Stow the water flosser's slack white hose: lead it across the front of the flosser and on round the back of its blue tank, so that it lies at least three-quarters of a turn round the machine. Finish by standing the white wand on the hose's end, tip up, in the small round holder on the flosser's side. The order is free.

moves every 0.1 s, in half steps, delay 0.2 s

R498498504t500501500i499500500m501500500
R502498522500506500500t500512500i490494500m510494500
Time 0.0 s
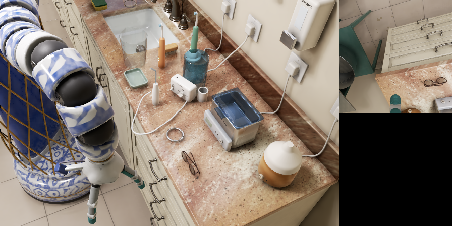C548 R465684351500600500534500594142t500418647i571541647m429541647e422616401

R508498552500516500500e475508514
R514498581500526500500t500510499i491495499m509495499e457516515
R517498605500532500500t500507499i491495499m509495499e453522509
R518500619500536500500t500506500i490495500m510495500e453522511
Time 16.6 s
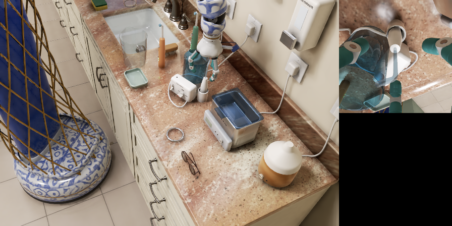C548 R540700488502600500438501421075t500455646i539523646m461523646e485590505

R498444500500500498500
R500462500
R500468500500500498500
R498470500e500470496
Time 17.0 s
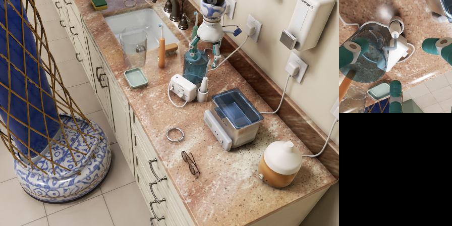C548 R540687488504600500438503421075t500455646i539523646m461523646e481583507

R498472500e507452485
R498474502500500498500e509446479
R498482502e509464483
R498490502e503484492
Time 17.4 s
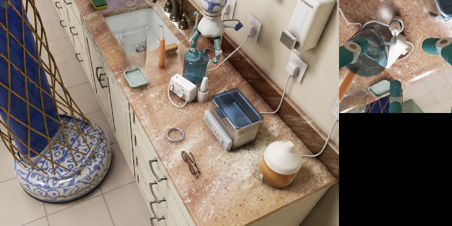C548 R540682488505600500438503421075t500455646i539523646m461523646e481576505

Re504496496
hold
R498498502
hold
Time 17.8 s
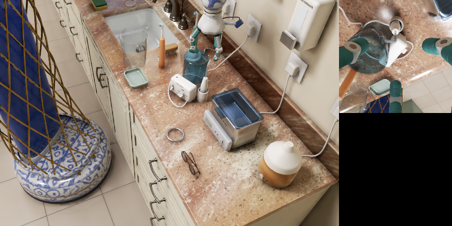C548 R540680488506600500439503421075t500455646i539523646m461523646e482573504

R498498502
hold
hold
hold
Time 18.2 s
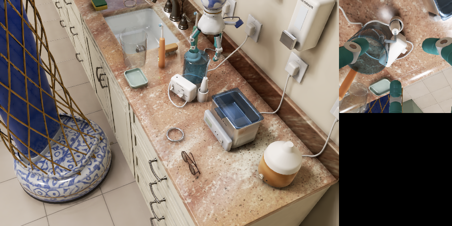C548 R540680488506600500439503421075t500455646i539523646m461523646e482573504

hold
hold
hold
hold
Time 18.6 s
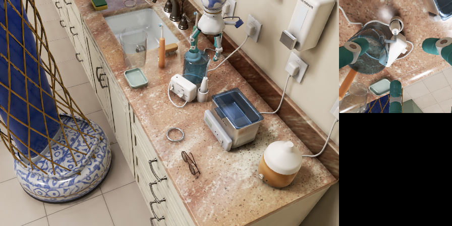C548 R540680488506600500439503421075t500455646i539523646m461523646e482573504

done
